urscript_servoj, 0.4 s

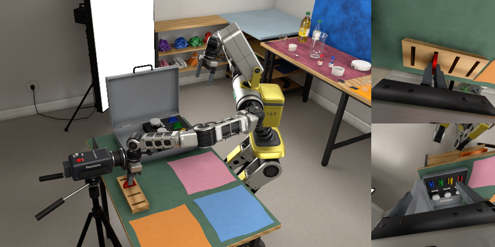R joints 150 61 -102 135 -51 88 -135, 267 -176 283, 22 13 -97, -49 87 1, 110. L joints 99 44 -116 55 -79 70 -143, 591 412 56, 16 8 -98, -46 89 -1, 7. Torso joints 315. Base. Camera 350 1597 1130, 0 -84 -54, -100 -2 3
servoj([2.6241, 1.0634, -1.7886, 2.3572, -0.8949, 1.5317, -2.3610]) # right
rq_move(0) # right
servoj([1.7284, 0.7692, -2.0199, 0.9624, -1.3824, 1.2166, -2.5003]) # left
rq_move(239) # left
set_torso([0.315])
set_base([0.000, 0.000, 0.0000])

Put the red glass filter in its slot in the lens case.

servoj([1.7787, 0.7653, -2.0570, 0.9668, -1.3521, 1.2361, -2.5050]) # left
rq_move(255) # left
set_base([0.000, 0.000, 0.0004])
